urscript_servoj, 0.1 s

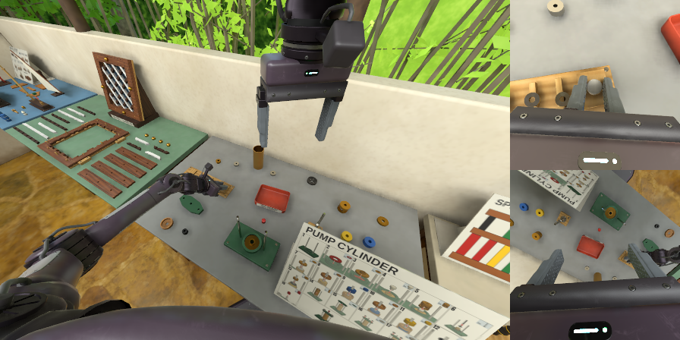R joints 162 8 -122 95 -73 71 149, 386 -31 529, -5 -2 -100, -27 96 0, 94. L joints 31 44 -46 75 -35 -8 -134, 622 218 38, 56 -43 -71, -61 -79 0, 23. Torso joints 820. Base. Camera 134 11 710, 67 7 -74, 10 -99 0
servoj([2.8307, 0.1441, -2.1258, 1.6595, -1.2793, 1.2467, 2.6069]) # right
rq_move(36) # right
servoj([0.5325, 0.7645, -0.7967, 1.3081, -0.6031, -0.1415, -2.3399]) # left
rq_move(203) # left
set_torso([0.820])
set_base([0.000, 0.000, 0.0000])

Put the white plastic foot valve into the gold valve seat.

servoj([2.8136, 0.1468, -2.2288, 1.7190, -1.1846, 1.2244, 2.3120]) # right
rq_move(120) # right
servoj([0.5326, 0.7657, -0.7959, 1.3088, -0.6040, -0.1408, -2.3393]) # left
rq_move(228) # left
set_base([0.000, 0.000, -0.0001])
